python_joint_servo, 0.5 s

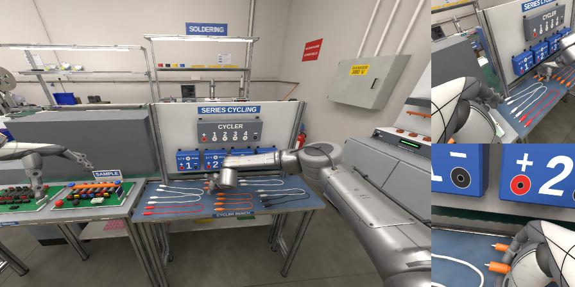R joints 85 36 -97 75 -127 35 -74, 752 -14 764, 10 45 -89, 98 -22 0, 10, tips 17 32 122, 18 70 123, 7 47 80, -11 43 71. L joints 35 110 -21 118 125 -53 13, 512 401 1059, -12 -32 -94, -94 34 1, 104, tips 9 10 133, 25 -112 135, 6 -113 135, -11 -113 131. Torso joints 610. Base. Camera 146 -5 1341, 90 -7 -44, -8 -100 0
right.servo_j([1.482, 0.635, -1.697, 1.313, -2.217, 0.608, -1.290])
right.gripper.move(0.010)
right.move_thumb(0.017, 0.032, 0.122)
right.move_index(0.018, 0.070, 0.123)
right.move_middle(0.007, 0.047, 0.080)
right.move_ring(-0.011, 0.043, 0.071)
left.servo_j([0.605, 1.913, -0.371, 2.064, 2.188, -0.923, 0.222])
left.gripper.move(0.104)
left.move_thumb(0.009, 0.010, 0.133)
left.move_index(0.025, -0.112, 0.135)
left.move_middle(0.006, -0.113, 0.135)
left.move_ring(-0.011, -0.113, 0.131)
torso.move(0.610)
base.move(0.000, 0.000, 0.000)

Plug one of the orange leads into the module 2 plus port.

right.servo_j([1.477, 0.630, -1.699, 1.305, -2.215, 0.603, -1.294])
right.gripper.move(0.000)
right.move_thumb(0.017, 0.038, 0.123)
right.move_index(0.019, 0.061, 0.124)
right.move_middle(0.007, 0.047, 0.081)
right.move_ring(-0.011, 0.044, 0.072)
left.servo_j([0.607, 1.909, -0.371, 2.062, 2.185, -0.927, 0.224])
